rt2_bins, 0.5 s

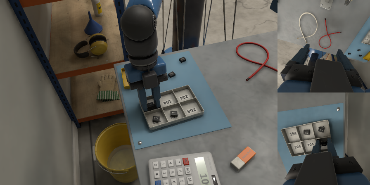R 576 -500 19, 24 -1 -97, -6 -100 0, 25. L 554 -98 197, 0 0 -100, 0 -100 0, 94. Camera 953 -629 528, -63 17 -76, 34 94 -8

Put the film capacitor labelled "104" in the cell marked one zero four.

0 138 136 154 128 128 128 187 128 128 128 128 128 128 0
